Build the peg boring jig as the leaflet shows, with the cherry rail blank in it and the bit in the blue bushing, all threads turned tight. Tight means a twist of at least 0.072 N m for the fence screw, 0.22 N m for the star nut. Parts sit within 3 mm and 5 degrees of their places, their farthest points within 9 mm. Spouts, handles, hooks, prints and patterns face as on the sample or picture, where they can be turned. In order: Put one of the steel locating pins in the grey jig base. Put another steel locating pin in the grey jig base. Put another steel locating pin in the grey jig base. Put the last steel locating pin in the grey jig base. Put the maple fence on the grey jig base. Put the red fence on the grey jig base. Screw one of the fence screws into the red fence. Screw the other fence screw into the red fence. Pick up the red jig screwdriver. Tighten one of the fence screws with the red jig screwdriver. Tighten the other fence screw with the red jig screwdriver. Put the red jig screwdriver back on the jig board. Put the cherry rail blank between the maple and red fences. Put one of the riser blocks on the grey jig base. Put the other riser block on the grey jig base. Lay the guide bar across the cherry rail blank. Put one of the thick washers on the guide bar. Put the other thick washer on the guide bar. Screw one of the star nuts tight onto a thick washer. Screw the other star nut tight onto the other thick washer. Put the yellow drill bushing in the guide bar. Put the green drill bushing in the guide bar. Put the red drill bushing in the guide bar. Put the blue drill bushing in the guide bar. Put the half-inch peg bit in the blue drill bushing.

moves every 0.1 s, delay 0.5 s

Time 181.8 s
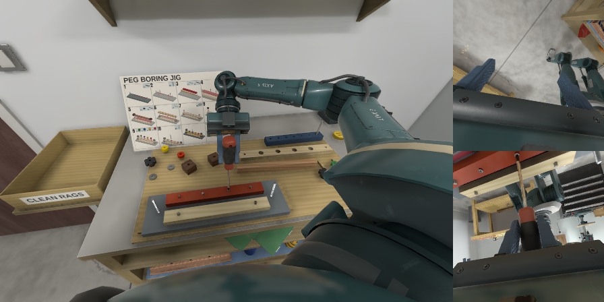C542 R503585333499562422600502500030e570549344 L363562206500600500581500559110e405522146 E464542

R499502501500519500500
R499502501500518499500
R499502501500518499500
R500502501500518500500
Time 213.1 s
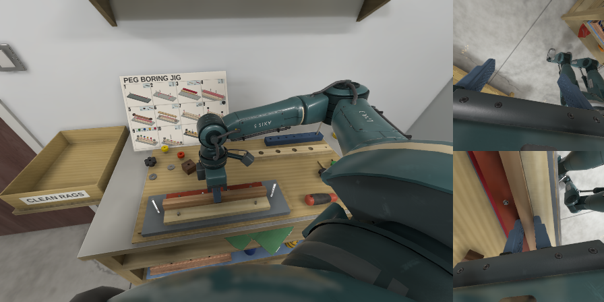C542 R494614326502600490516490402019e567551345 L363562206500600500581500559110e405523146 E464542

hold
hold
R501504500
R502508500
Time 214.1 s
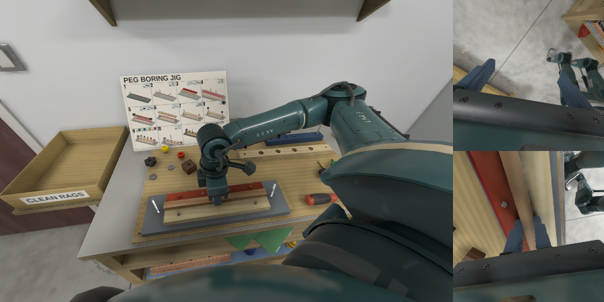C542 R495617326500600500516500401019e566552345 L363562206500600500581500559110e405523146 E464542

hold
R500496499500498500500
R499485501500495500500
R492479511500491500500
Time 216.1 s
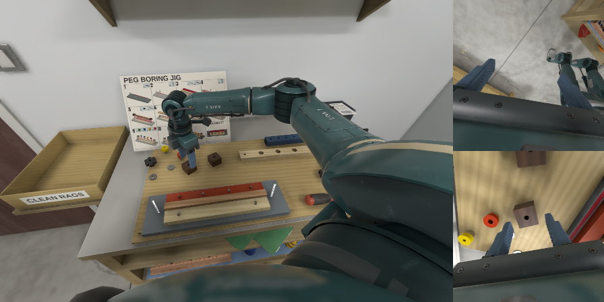C542 R467614363500600500566500425056e540551348 L363562206500600500581500559110e405522146 E464542

R500519501500498500500
R500520501
R501516501
R501508500
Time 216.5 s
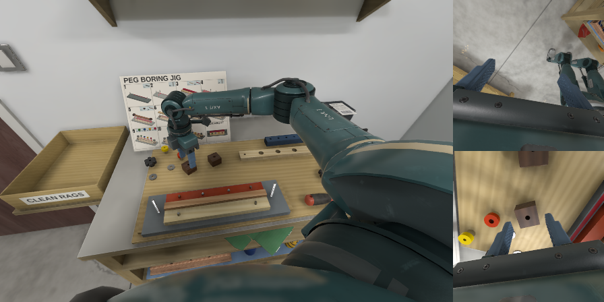C542 R466614364499600501566501425056e540551348 L363562206500600500581500559110e405522146 E464542

hold
hold
R500500500500500500460
R500500500500500500460
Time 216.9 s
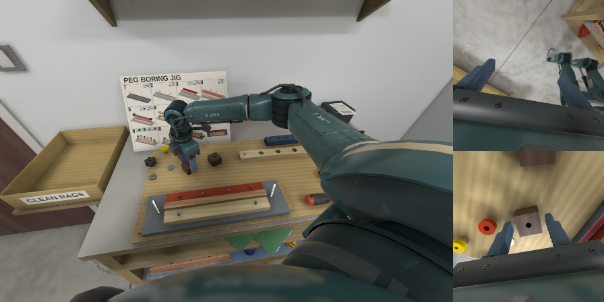C542 R466622364500600501568501426056e539554348 L363562206500600500581500559110e405522146 E464542

R500500500500500500460
R500500500500500500460
R500500500500500500460
hold
hold
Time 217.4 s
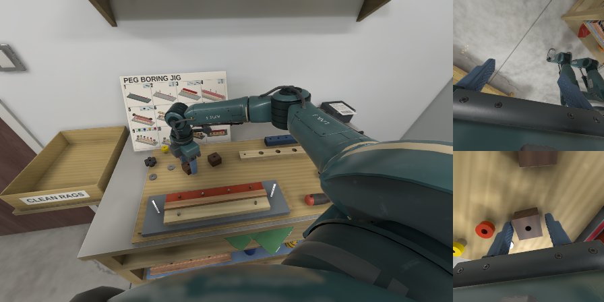C542 R467623364499600501568501426056e539555347 L363562206500600500581500559110e405522146 E464542

hold
R499488496500504500500
R497477490500508500500
R492472477500511500500
R488473464500514500500
R485473458500515500500e489487500
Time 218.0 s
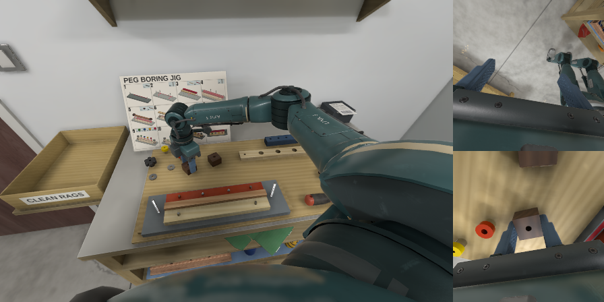C542 R467623364499600501568501426039e539555347 L363562206500600500581500559110e405522146 E464542

R485474457500515500500e485487499
R485476456499515500500e483488499 Le500500500
R486478455499516500500
R485481454500516500500
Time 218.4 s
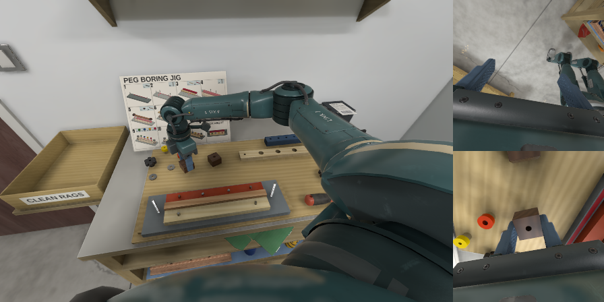C542 R465615359499600501560501420039e539552348 L363562206500600500581500559110e405522146 E464542

R484485454500516500500
R487492462500513500500
R491496472499509500500
R495499485499505500500
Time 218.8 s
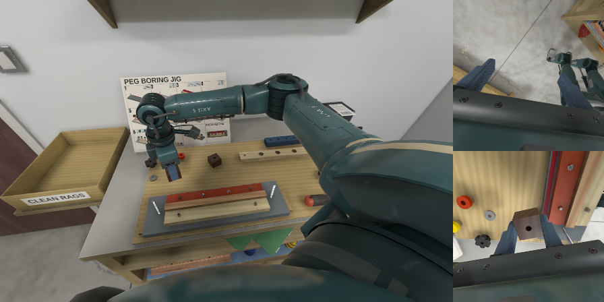C542 R459606341499600501541501409039e534548348 L363563206500600500581500559110e405522146 E464542

hold
hold
hold
R500506500
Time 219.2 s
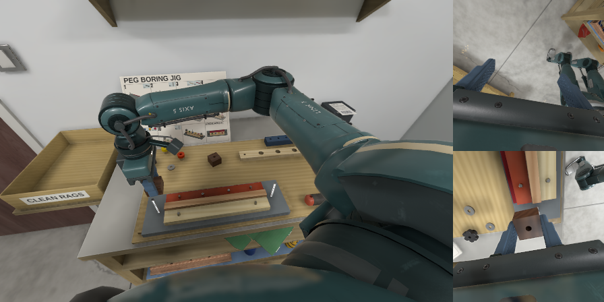C542 R453599323500600501520501402039e525544346 L363562206500600500581500559110e405522146 E464542

R500512500
R500514500
R500510500
R500505500
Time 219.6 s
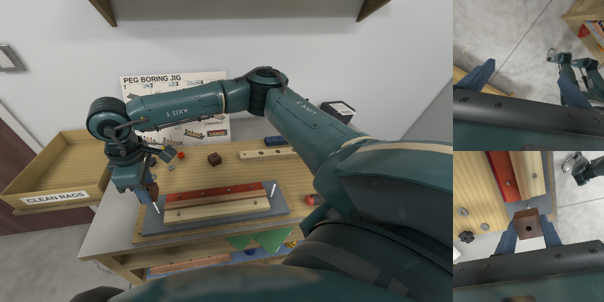C542 R452598319500600500516500401039e522544345 L363562206500600500581500559110e405522146 E464542

hold
hold
R500508500
R500517500
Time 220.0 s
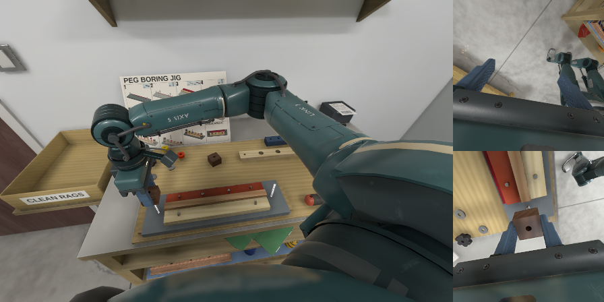C542 R452602319500600500516500401039e522546345 L363562206500600500581500559110e405522146 E464542

R500522500
R500521500
R500521500
R500521500
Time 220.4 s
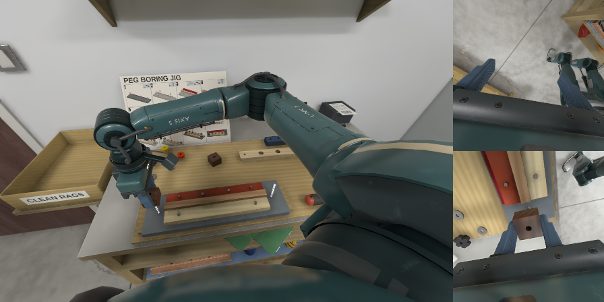C542 R452604319500600500516500401039e522547345 L363562206500600500581500559110e405522146 E464542

R500517500
R500511500
R500505500
hold
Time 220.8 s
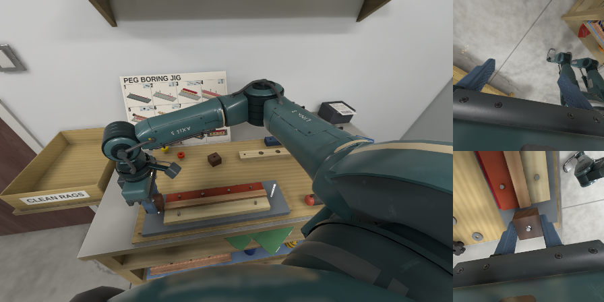C542 R452612319500600500516500401039e522551345 L363562206500600500581500559110e405522146 E464542

hold
R500501500500500500510
R500501500500500500509
hold
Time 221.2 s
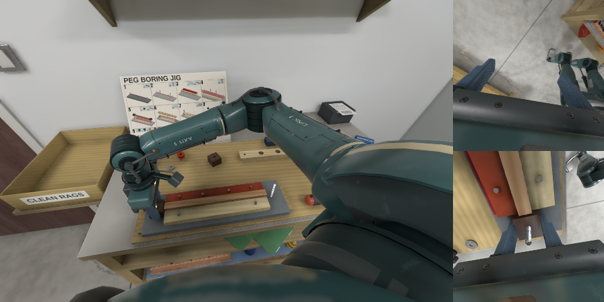C542 R452619319500600500516500401039e522555344 L363562206500600500581500559110e405522146 E464542

hold
R500494500
R500484500
R500474500
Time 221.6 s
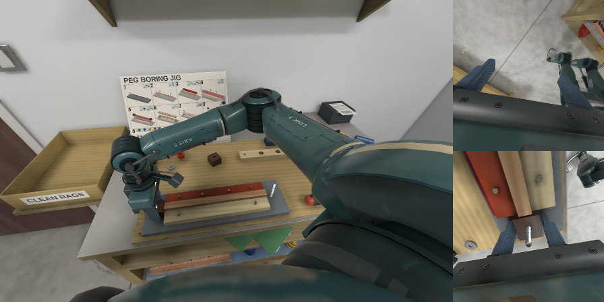C542 R452619319500600500516500401049e522555344 L363562206500600500581500559110e405522146 E464542

R500470500
R503469505500498500500
R509470513500495500500
R517478524500492500508
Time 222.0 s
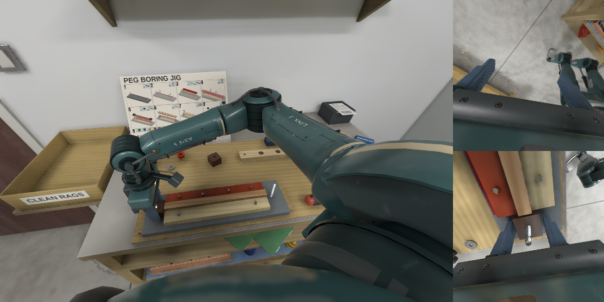C542 R452618319500600500516500401048e522554344 L363562206500600500581500559110e405522146 E464542

R524493536500491500500
R529506543500491500500
R530511544500491500500
R530512543500491499500e533500502
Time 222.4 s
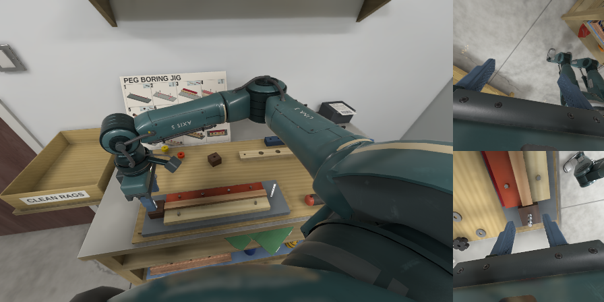C542 R453605320500600500518501402048e523549345 L363562206501600500581500559110e405522146 E464542

R530513543500492499500
R530513544500492500500
R531513544500491500500
R530512544500491500500
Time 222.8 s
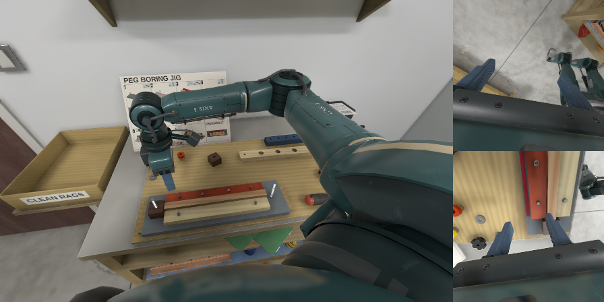C542 R463603335499600501531501405056e535546348 L363562206501600500581500559110e405522146 E464542

R529512543500491500500
R526511538501492500500
R521510529501494500500
R513507518500496500500
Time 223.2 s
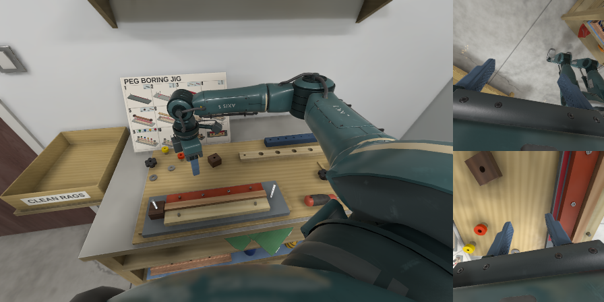C542 R476609354499600500542500409056e549548348 L363563206501600500581500559110e405522146 E464542

R505503508
hold
hold
R500500500
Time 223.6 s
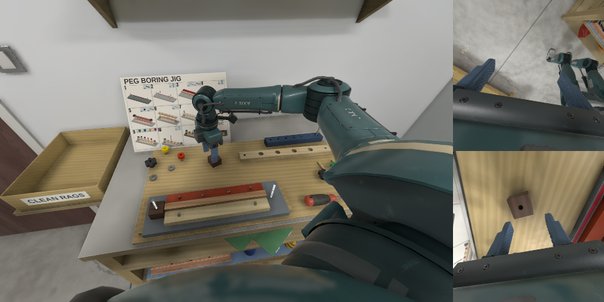C542 R487614371499600500553501415056e558550347 L363563206500600500581500559110e405522146 E464542

R500505500
R500513500
R499519500
R500521501
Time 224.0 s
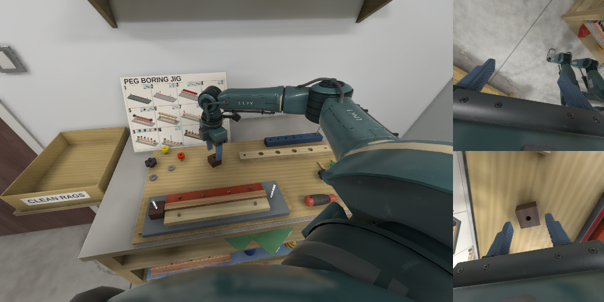C542 R490615374499600500555500416056e559551347 L363563206500600500581500559110e405522146 E464542

R500516500
hold
R500501500
hold
R500500500500500500460
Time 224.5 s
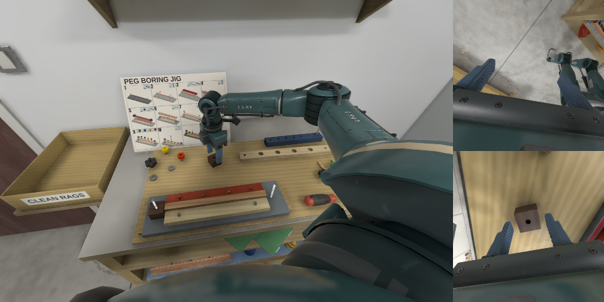C542 R489620374499600500555500416056e559553347 L363563206500600500581500559110e405522146 E464542

R500500500500500500460
R500500500500500500460
R500500500500500500460
R500500500500500500490
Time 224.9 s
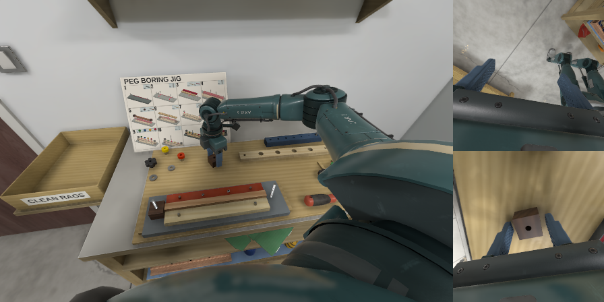C542 R489624374499600500555501416056e558554347 L363563206500600500581500559110e405522146 E464542

R500500500500500500490
R500500500500500500490
hold
hold
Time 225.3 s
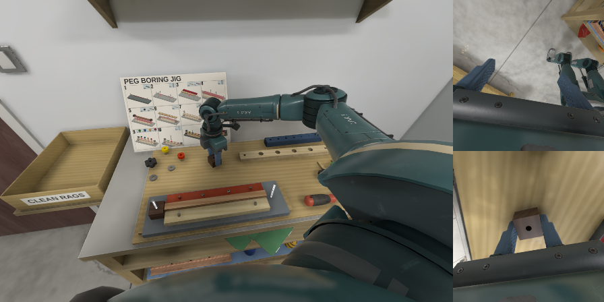C542 R489624374499600500555501416040e558554347 L363563206500600500581500559110e405522146 E464542

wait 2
R504488497500502500500
R510478492500505500500
R521474481500507500500
R532478471500508500500
R538480467500509500500
R539481466499510500500
R538480466499510500500
R538480466499509500500
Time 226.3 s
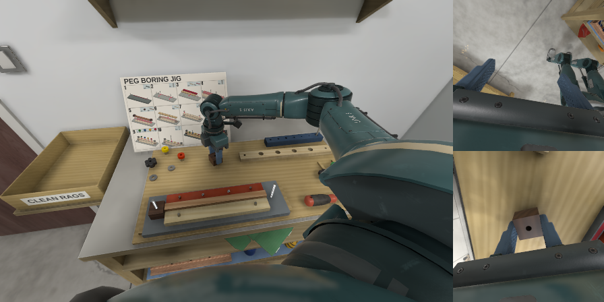C542 R491619373499600500552501415039e561553346 L363563206501600500581500559110e405522146 E464542

R539480466500509499500
R539481466500510499500
R539484465499510500500
R538488466499509500500
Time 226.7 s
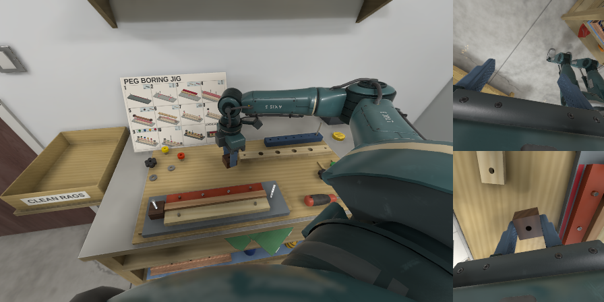C542 R506611360499600501541501409039e579549341 L363563206501600500581500559110e405522146 E464542

R532494471499507500500
R524498479499505499500
R513500489499503499500
hold
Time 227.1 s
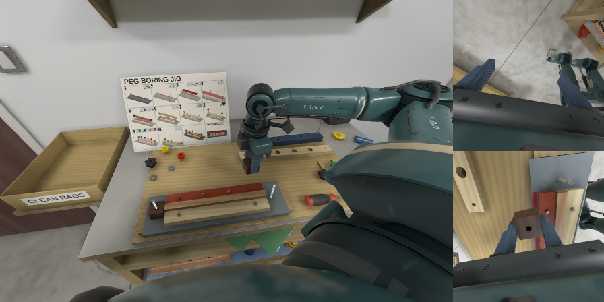C542 R522603346499600501528502404039e596546329 L363563206501600500581500559110e405522146 E464542

hold
hold
R500507500
R500513500
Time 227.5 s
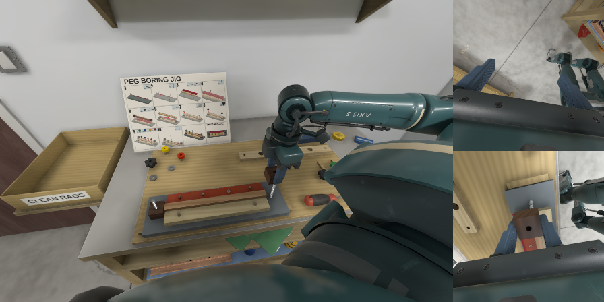C542 R536599334499600500517501402039e609544315 L363563206500600500581500559110e405522146 E464542

R500513500
R500510500
hold
R500502500
